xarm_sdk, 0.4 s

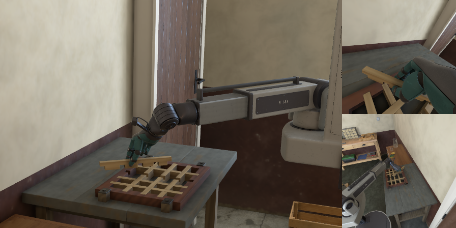R 599 487 84, 31 23 -92, 60 -80 0, 13, tips 15 32 122, 23 60 122, 6 61 122, -8 28 65, -17 31 57. Base. Camera -90 1949 614, 34 -91 -22, -93 -36 3
arm.set_servo_cartesian([598.5, 486.6, 84.2, -179.9, -22.6, 36.9])
arm.set_gripper_position(121)
arm.move_thumb(14.6, 32.1, 121.6)
arm.move_index(23.0, 60.0, 122.4)
arm.move_middle(6.3, 60.7, 122.3)
arm.move_ring(-8.0, 28.2, 65.0)
arm.move_little(-17.0, 31.0, 56.6)
base.move(0.0, 0.0, 0.0)

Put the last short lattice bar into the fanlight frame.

arm.set_servo_cartesian([564.6, 461.7, 83.3, -179.9, -21.7, 18.8])
arm.set_gripper_position(0)
arm.move_thumb(16.4, 46.8, 116.5)
arm.move_index(22.7, 53.1, 120.6)
arm.move_middle(5.4, 54.6, 119.5)
arm.move_ring(-8.2, 28.5, 64.4)
arm.move_little(-16.5, 30.5, 58.0)
base.move(0.0, -0.1, 0.0)
